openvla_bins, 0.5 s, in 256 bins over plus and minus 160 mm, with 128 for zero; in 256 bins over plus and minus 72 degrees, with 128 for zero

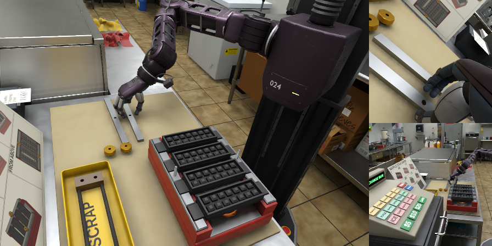R -169 -31 777, -14 80 58, -90 13 -41, 28, tips 13 19 104, 20 59 105, 5 59 105, -8 34 56, -18 33 50. Base. Camera 484, 11 -79 -60

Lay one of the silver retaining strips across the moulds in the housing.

128 130 130 128 128 128 71 128 132 128 128 125 128 128 124 128 128 128 128 128 128 128 128 128 128
